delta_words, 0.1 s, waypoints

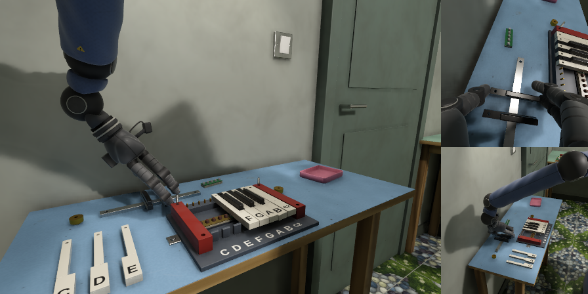R -151 215 539, 52 83 23, 57 -14 -81, 88, tips 0 -59 177, 15 43 178, -15 59 178. Base. Camera 1047, 0 20 98, 100 1 0

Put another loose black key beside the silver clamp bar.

R right 0 tipaway 0 open 17t500490500i500519500m500510500 B500500500
